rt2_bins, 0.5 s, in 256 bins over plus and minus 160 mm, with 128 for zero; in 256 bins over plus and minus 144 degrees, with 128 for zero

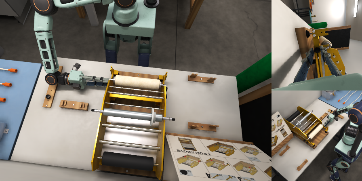R 398 -68 75, -1 100 0, -15 0 99, 28. Base. Camera 703 114 871, -33 -2 -94, -10 99 1

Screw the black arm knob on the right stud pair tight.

0 128 128 128 128 104 128 202 128 128 128
